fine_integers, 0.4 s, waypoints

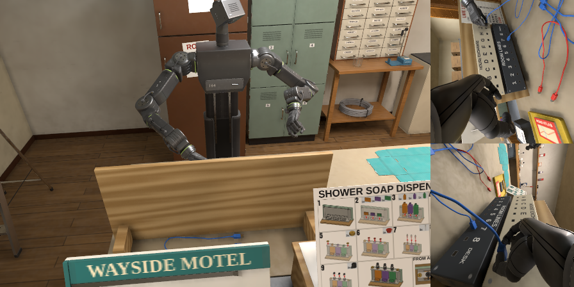R 667 -133 195, 65 5 -76, 3 100 9, 4, tips 13 27 90, 15 50 92, 5 38 53, -9 36 46, -19 35 42. L 469 305 247, 56 46 -68, -64 77 0, 16, tips 14 -20 91, 14 -60 91, 6 -36 62, -8 -34 55, -18 -33 50. Base. Camera 1678 -137 1019, -84 4 -54, 7 100 -4
66680,-13311,19535,764,24280,989,445,1342,2652,9020,1542,4963,9220,545,3752,5264,-886,3639,4615,-1851,3531,4221,46864,30523,24717,-7964,22108,3425,1572,1424,-1956,9086,1391,-5977,9134,563,-3599,6189,-808,-3434,5522,-1786,-3290,4989,0,0,0

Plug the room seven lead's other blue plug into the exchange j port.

67305,-13248,19527,896,24370,1163,0,1468,3692,8488,1715,3939,8671,543,3749,5273,-897,3657,4567,-1792,3456,4302,46847,30522,24728,-7968,22113,3421,1587,1425,-1956,9080,1367,-6043,9092,564,-3599,6197,-816,-3435,5472,-1760,-3290,4931,9,-1,0
